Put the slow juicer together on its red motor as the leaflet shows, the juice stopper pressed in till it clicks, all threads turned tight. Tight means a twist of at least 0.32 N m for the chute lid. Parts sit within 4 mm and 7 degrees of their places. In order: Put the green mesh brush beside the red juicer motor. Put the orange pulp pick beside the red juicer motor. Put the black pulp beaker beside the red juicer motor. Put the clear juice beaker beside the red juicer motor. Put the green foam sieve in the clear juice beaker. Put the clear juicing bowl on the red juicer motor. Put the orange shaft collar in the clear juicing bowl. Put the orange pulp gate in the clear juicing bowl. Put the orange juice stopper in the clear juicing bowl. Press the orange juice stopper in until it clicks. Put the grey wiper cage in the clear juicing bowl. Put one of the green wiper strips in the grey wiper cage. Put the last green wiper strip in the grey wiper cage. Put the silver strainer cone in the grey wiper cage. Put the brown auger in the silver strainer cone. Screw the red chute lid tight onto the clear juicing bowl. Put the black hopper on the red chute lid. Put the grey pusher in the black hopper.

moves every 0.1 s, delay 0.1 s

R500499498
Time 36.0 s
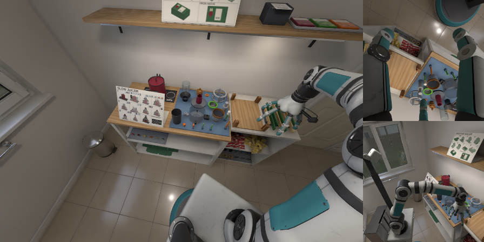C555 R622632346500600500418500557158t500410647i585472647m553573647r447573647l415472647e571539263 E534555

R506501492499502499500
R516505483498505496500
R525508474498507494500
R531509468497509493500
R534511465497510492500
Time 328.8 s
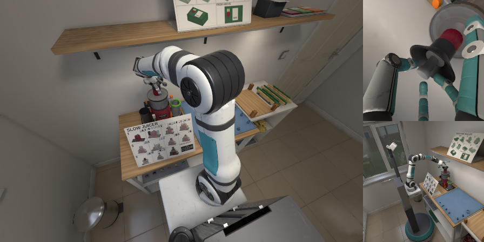C552 R453613427499567574400502497042t500471646i604466637m517524646r483524646l396466637e511538303 E480552

R503483480i507498494m500500501
R505480475i505499496
R509482468
R515485460
R517489458
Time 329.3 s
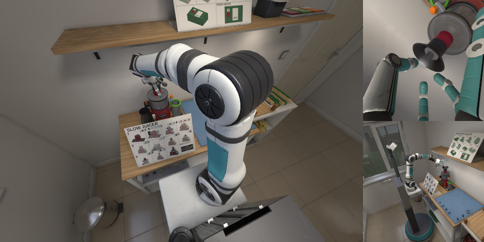C552 R456605414499567574400501497043t500470647i613463629m518524647r483524646l394466635e517534293 E480552

R516491464
R511494476
R505498490
hold
R501500501
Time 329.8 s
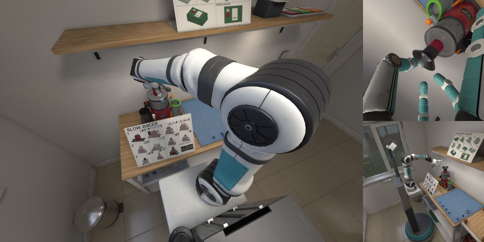C552 R461602401499567575400501497043t500470647i613464629m518524647r483524646l394466635e527532281 E480552

hold
hold
hold
hold
hold
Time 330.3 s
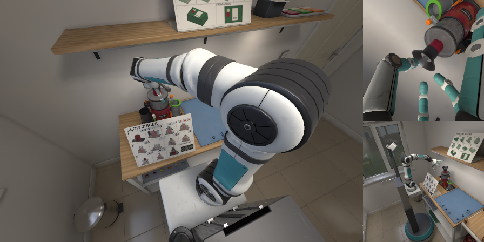C552 R461602401499567574400501497043t500470647i613464629m518524647r483524646l394466635e527532281 E480552

hold
hold
hold
hold
hold
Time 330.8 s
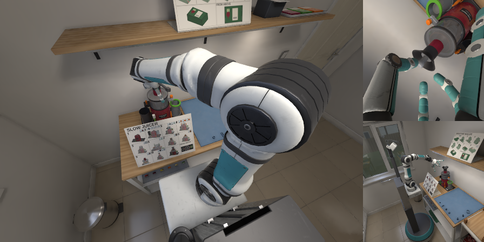C552 R461602401499567574400501497043t500470647i613464629m518524647r483524646l394466635e527532281 E480552

done
